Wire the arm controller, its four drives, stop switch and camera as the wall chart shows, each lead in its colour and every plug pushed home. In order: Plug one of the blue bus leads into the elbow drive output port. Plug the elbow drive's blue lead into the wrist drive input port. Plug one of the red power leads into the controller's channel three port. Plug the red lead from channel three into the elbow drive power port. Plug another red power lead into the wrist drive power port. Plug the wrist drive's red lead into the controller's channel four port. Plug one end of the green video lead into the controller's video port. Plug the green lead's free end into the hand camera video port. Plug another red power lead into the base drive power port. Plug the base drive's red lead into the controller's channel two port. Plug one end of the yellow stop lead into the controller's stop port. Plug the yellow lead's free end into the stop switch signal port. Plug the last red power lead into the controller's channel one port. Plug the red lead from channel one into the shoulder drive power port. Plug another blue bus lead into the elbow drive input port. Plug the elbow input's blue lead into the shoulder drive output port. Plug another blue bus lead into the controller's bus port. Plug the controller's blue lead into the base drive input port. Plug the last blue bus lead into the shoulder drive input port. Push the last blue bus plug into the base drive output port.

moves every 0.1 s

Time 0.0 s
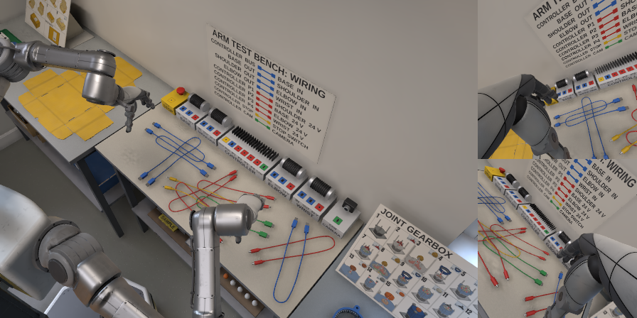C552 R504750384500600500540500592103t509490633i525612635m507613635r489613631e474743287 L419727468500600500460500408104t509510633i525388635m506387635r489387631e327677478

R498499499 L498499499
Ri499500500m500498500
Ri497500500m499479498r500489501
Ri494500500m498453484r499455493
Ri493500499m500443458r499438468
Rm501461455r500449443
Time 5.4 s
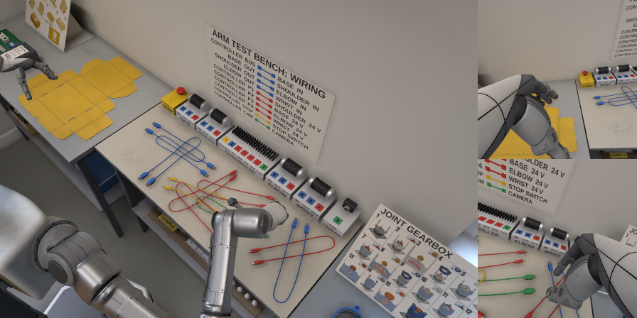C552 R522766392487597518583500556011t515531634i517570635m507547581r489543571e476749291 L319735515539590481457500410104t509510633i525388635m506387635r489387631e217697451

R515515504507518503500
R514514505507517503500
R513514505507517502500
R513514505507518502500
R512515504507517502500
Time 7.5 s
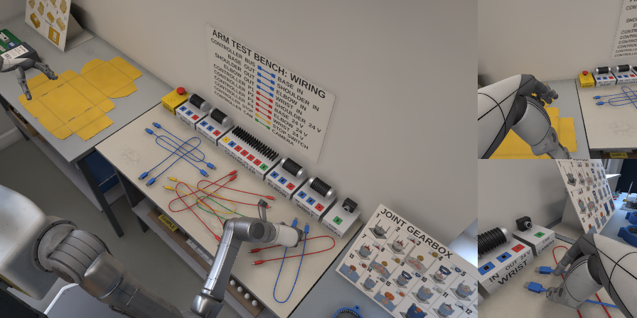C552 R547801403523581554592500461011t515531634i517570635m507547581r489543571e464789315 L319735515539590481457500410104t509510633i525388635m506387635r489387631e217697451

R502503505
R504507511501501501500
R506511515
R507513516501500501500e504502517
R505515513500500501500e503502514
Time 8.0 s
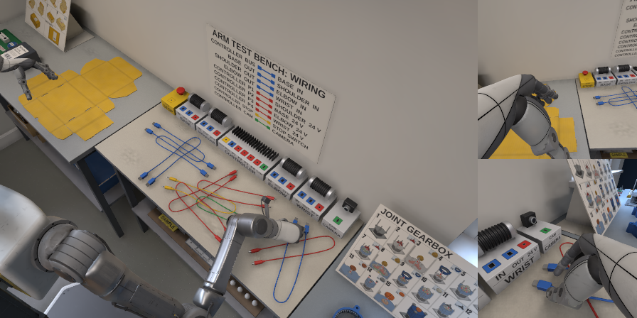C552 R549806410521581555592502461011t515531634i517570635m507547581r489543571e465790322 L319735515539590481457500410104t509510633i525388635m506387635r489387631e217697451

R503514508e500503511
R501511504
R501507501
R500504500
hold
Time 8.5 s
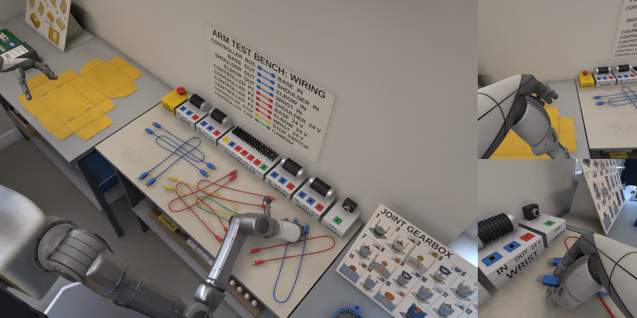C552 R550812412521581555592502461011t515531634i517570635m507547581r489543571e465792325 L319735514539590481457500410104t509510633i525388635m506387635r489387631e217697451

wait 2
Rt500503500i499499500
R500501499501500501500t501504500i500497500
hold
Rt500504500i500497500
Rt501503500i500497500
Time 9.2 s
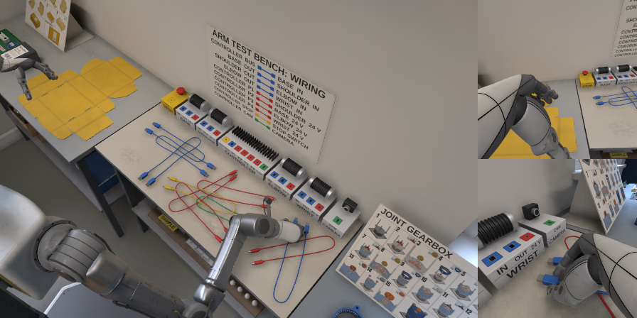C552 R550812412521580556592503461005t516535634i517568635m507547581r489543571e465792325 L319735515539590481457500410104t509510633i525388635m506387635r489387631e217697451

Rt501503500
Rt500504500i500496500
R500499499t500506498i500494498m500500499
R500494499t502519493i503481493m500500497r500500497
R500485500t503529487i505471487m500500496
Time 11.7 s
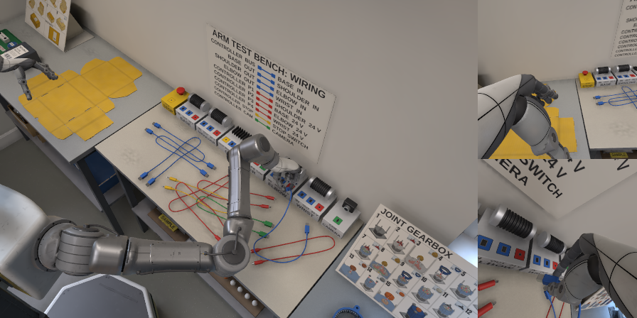C552 R542778433512593466594501534002t517538634i517565635m507549567r489547560e492751357 L319735515539590481457500410104t509510633i525388635m506387635r489387631e217697451

R491500517487488494500t501514495
R491501518487488493500t501514495
R492502518487488493500t501514495
R493503518488488492500t501514495
R494505518489488491500t501514495
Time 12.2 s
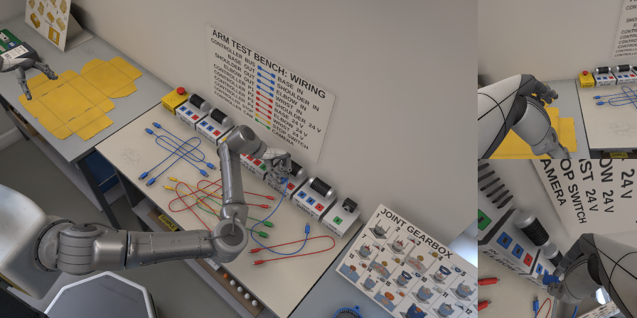C552 R539779443533579449584500554002t517538634i517565635m507549567r489547560e491750368 L319735515539590481457500410104t509510633i525388635m506387635r489387631e217697450

R495506518489489491500t501514495
R495510518489489491500t501514495
R497513519490488490500t501514495
R500517518492490491500t501516494i502485494r500500501
R504519515494493494500t502520493i504481493
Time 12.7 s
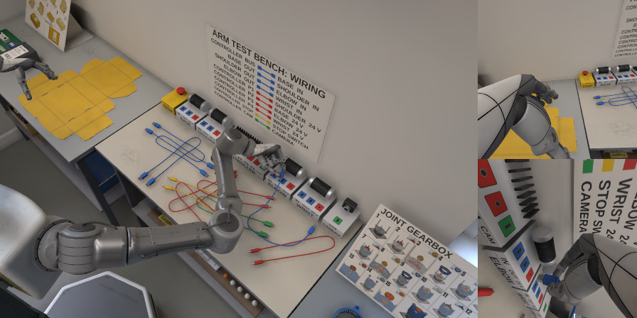C552 R538784453555562444572500569002t517538633i517565635m507549567r489547560e488752376 L319735515539590481457500410104t509510633i525388635m506387635r489387631e217697450

R505518511497496497500t502523491i504478491e494505513
R505514507t503526489i505475489
R502507503t503529487i504471486
Rt503527488i506473487
R500499498t502519493i504480492m500500499r500500499
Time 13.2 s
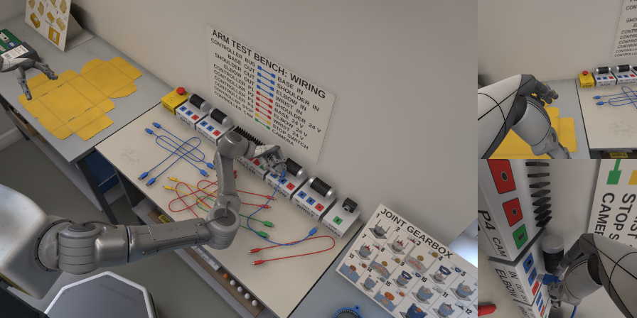C552 R541791458560557444569500573001t517539633i517565635m507549568r489547560e486754380 L319735515539590481457500410104t509510633i525388635m506387635r489387631e217697450

Rt501513496i503486496
Rt501513495i502487495
Rt501513495i501486495
Rt501514496m500500501
Rt501514495
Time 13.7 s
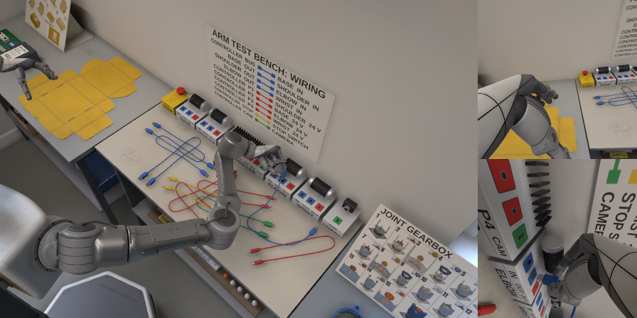C552 R541791458560557444569500573002t517538633i517565635m507549567r489547560e486754380 L319735515539590481457500410104t509510633i525388635m506387635r489387631e217697450

R500500498501500499500t501514495
R499502498503499497500t501514495
R499504498503499496500t501514495
R500506498t501514495
R500507498t501514495
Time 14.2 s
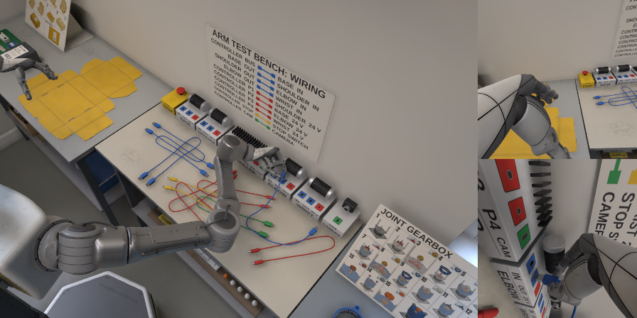C552 R541793457563557446568495573002t517538633i517565635m507549567r489547560e486756378 L319735515539590481457500410104t509510633i525388635m506387635r489387631e217697450

R500506499t501514495
R500503499t501514495
Rt501516495i503485495r500500501
Rt501519493i503481493
Rt502523491i504478491
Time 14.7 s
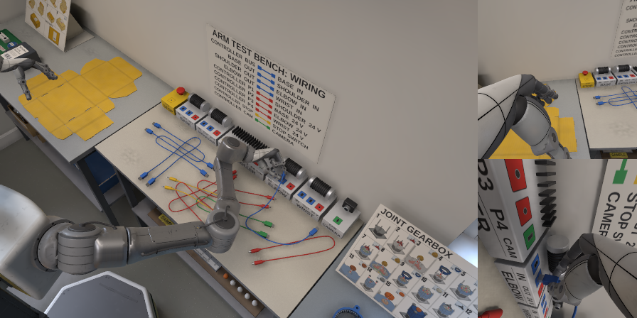C552 R541794457563556446568495573002t517538633i517565635m507549567r489547560e486757378 L318735515539590481457500410104t509510633i525388635m506387635r489387631e217697450

Rt503527488i505474488
R500502499t503531486i506470485
R500505499t503532485i506469484
R501505498t503532485
R501505498t503532485
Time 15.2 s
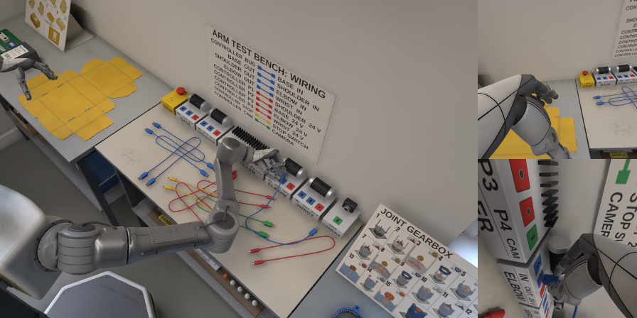C552 R541795457563556446568494573001t517539633i517565634m507549567r489547560e486757378 L318735515539590481457500410104t509510633i525388635m506387635r489387631e217697450

Rt503532485
Rt503532485
R501505499t503532485
R501507498t503532485
R502508498t503532485
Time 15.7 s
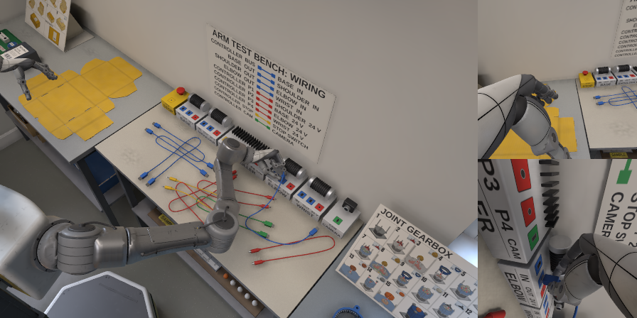C552 R541796457563556446568494573001t517539633i517565634m507549567r489547560e485757378 L318735515539590481457500410104t509510633i525388635m506387635r489387631e217697451

R502509498t503532485
R502510498t503532485
Rt503532485
Rt503532485
Rt503532485
Rt503532485
Rt503532485
Rt503531486i505471486
R501504498t501515495i502485495
R500501499500500500500t500499500i499500500
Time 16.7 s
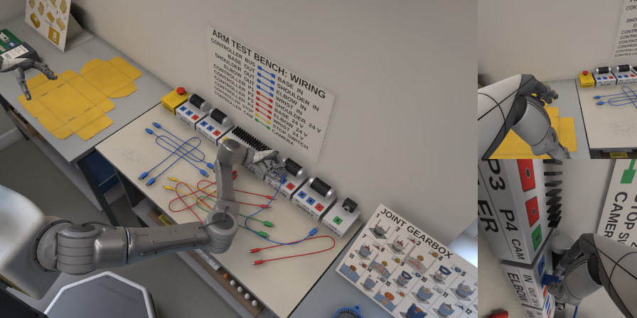C552 R541797457563556446568494573002t517539633i517565635m507549567r489547560e485758379 L318735515539590481457500410104t509510633i525388635m506387635r489387631e217697451

R499499499i500501500
R499498498
R499497497t500500499
R499495497t500499500i500501500
R496492500t499497500i500502500
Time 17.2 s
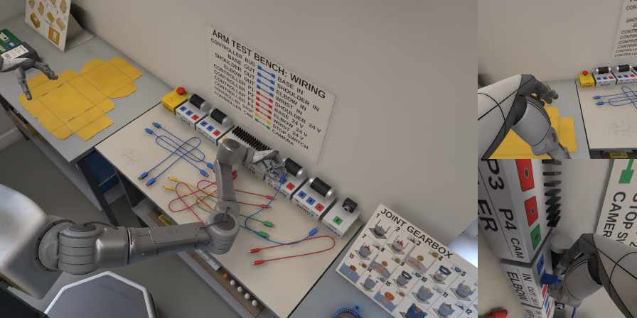C552 R541796457563556446568494573005t516537633i517568635m507549568r489547560e486758378 L319735515539590481457500410104t509510633i525388635m506387635r489387631e217697450

R492488504i500501499
R487482505t500499500
R484475503t500498500m500499502r500499502e502490506
R486475500502503502500t499497501i499501501m500498507r500498506
R491480497505507506500m500498508r500497507
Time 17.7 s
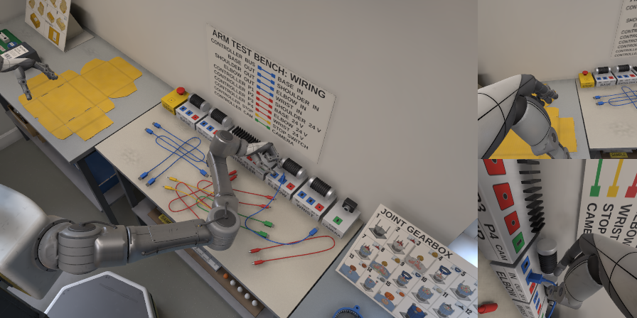C552 R534786459561558446569494572009t516533634i517570635m507548571r489546563e486754379 L319735515539590481457500410104t509510633i525388635m506387635r489387631e217697450

R496486497508510508500m500497505r500498507
R499491497510512510500t500499500m500499504
R500493496511513510500r500500503
R500493496512512509500
R500494497512512508500m500501502
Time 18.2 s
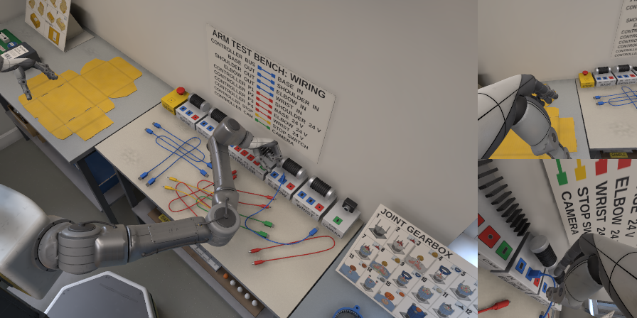C552 R532782458541575448582495556011t515531634i516570635m507546577r489544571e486754381 L319735515539590481457500410104t509510633i525388635m506387635r489387631e217697450

R501494496512512508500
R501494496513512507500m500501502
R501494496513512506500
R501494495513512506500
R501495495514511505500
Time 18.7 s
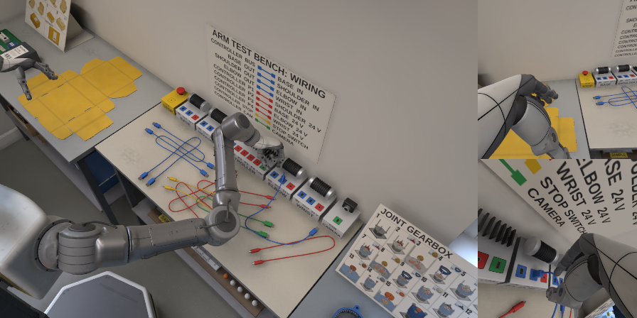C552 R532780457516592464594496533011t515531634i516570635m507547580r489544571e485755381 L319735515539590481457500410104t509510633i525388635m506387635r489387631e217697450

R501495495514512504500
R500495495514512504500e500503496
R501496495514511504500
R502496495514511503500
R502497495514512502500
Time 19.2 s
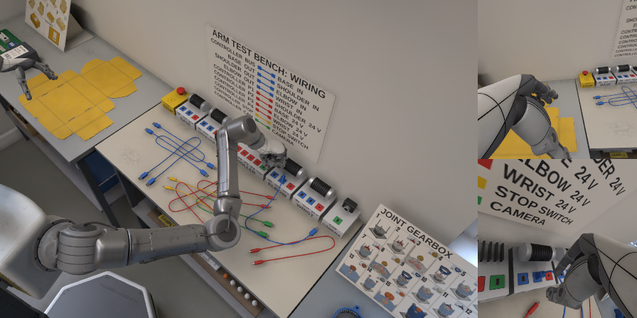C552 R532778455504599488599497510011t515531634i516570635m507547580r489544571e485759377 L319735515539590481457500410104t509510633i525388635m506387635r489387631e217697450

R503497496514512501500
R503498496515512500500
R504499496515512500500
R504500496514512499500
R503500497514512498500
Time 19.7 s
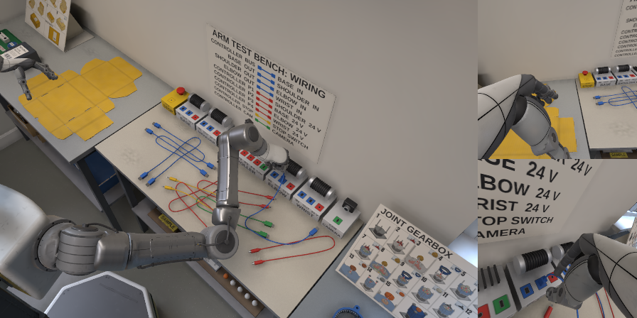C552 R534777455504599516599498486011t515531634i516570635m507547580r489544571e483765373 L319735515539590481457500410104t509510633i525388635m506387635r489387631e217697450

R502500498515512497500
R503501497514512497500
R503502497514511496500
R503502498514511496500e493514494
R503502498514512495500
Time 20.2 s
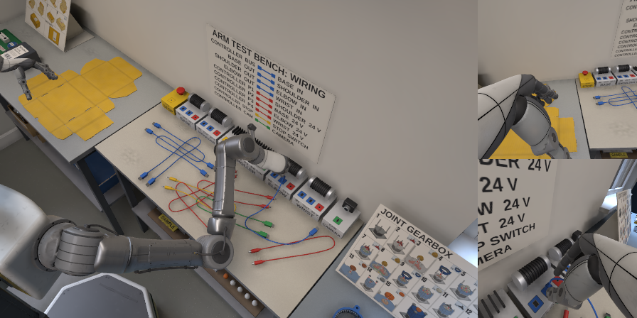C552 R536778455516590540593499464011t515531634i516570635m507547580r489544571e479774369 L319735515539590481457500410104t509510633i525388635m506387635r489387631e217697450

R503503498514512494500
R506505500511510495500
R511507502506506497500
R511505501503503498500
R505502500
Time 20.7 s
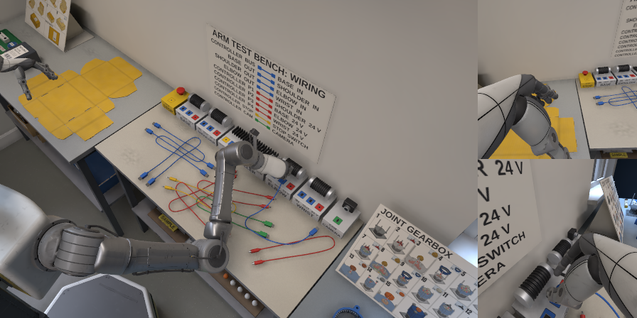C552 R541780456529581551587500450011t515531634i516570635m507547580r489544571e476779368 L319735515539590481457500410104t509510633i525388635m506387635r489387631e217697451

hold
hold
B500500498
B501503489
B503508474
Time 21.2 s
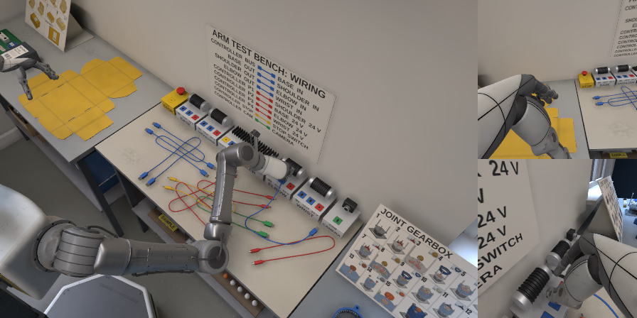C552 R542780455530581551586500450011t515531634i516570635m507547580r489544571e476779367 L319735515539590481457500410104t509510633i525388635m506387635r489387631e218697452

B506513458
B508516445
B508518438
B508519436
B508518439
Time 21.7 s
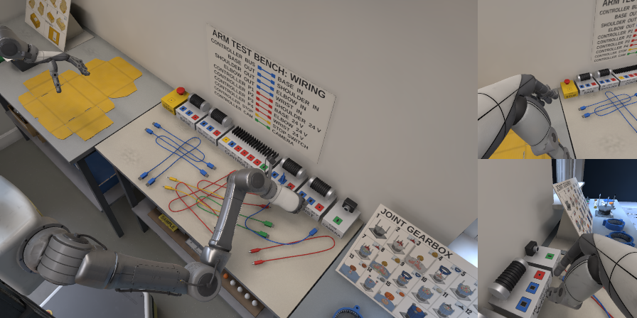C552 R553780417540581543574500432011t515531634i516570635m507547580r489544571e470779346 L348735523534590473438500421104t509510633i525388635m506387635r489387631e235697483

B507515448
B505511462
B502506479
hold
hold
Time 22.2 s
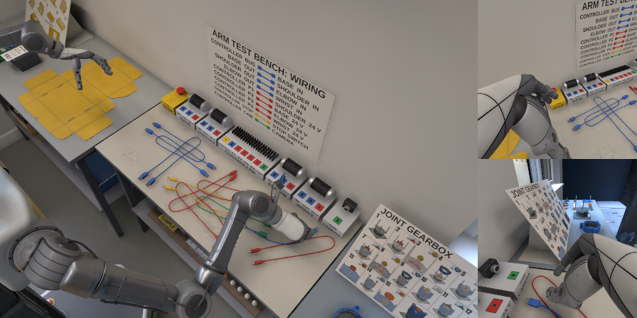C552 R555780395545581538565500424011t515531634i516570635m507547580r489544571e464779334 L365735525531590469429500429104t509510633i525388635m506387635r489387631e248697498

R500499498
hold
hold
hold
hold
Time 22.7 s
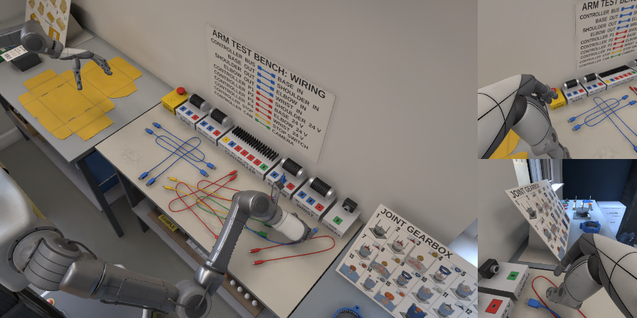C552 R555780395545581538565500424011t515531634i516570635m507547580r489544571e464779334 L365735525531590469429500429104t509510633i525388635m506387635r489387631e248697498

hold
R503507503t500502500i500499500
R508515507t501507498i501494498m500500499r500500499
R511521510501500501500t500502500i500499500m499500501r500499500
R513525512t500506499i500494499m500500499r500500499
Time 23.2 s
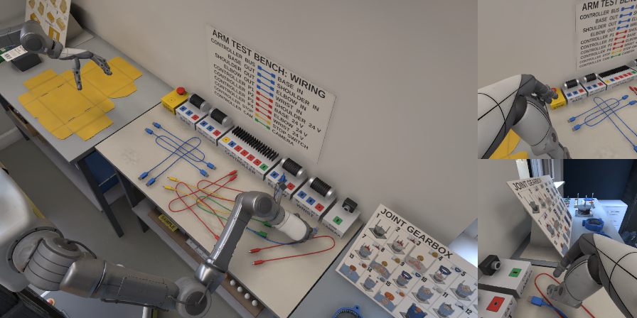C552 R558785397545581538565500424005t516535633i517567634m507547579r489544571e464780337 L365735524531590469429500429104t509510633i525388635m506387635r489387631e248697498

R514529513501500500500t500510497i501490497m500500497r500500497
R514533514501500500500t499497501i499502501m500500501r500500501
R512532512501500500500i499507502e499500516
R510530510501500500500e500499514
R507526506
